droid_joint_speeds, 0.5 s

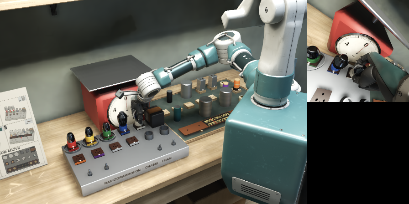R joints 98 51 -113 105 52 -77 103, 581 -249 95, 1 0 -100, 76 -65 1, 25, tips 14 26 124, 24 66 126, 5 66 125, -10 43 56, -22 42 51. Torso joints 725. Base. Camera -49 640 779, 46 -74 -49, -86 -52 -3

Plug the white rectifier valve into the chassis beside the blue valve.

[0.00, 0.00, 0.00, 0.00, 0.00, 0.00, 0.00, 0.59, 0.000, -0.014, 0.000, 0.000, 0.017, 0.000, 0.001, 0.016, 0.000, 0.000, -0.003, 0.009, -0.001, 0.000, 0.006, -0.001, 0.000, 0.000, 0.000]
